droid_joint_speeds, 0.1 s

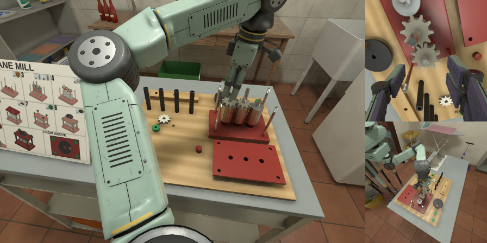R joints -19 116 77 90 67 105 50, 663 -247 189, 5 7 -100, -81 58 0, 58. Torso joints 581. Base. Head -10 45. Camera 236 -14 493, 70 -12 -70, -17 -99 0

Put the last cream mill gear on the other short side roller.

[-0.24, -0.09, -0.15, 0.06, 0.04, 0.06, 0.61, 0.45, 0.000, 0.000, 0.000, 0.00, 0.00, 0.00]
